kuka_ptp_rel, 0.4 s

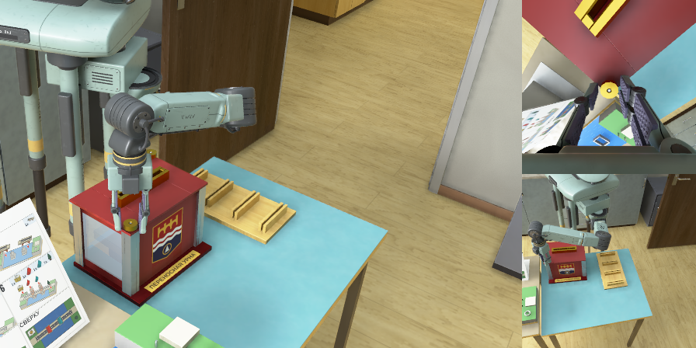R joints 24 112 73 92 66 105 128, 356 -472 976, 0 0 -100, 94 34 0, 36. Torso joints 548. Base. Camera 675 -1481 1795, -5 84 -54, 99 13 11

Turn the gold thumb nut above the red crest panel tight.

PTP_REL {A1 -1.08, A2 3.57, A3 3.16, A4 0.15, A5 -3.03, A6 -3.46, A7 -45.77}
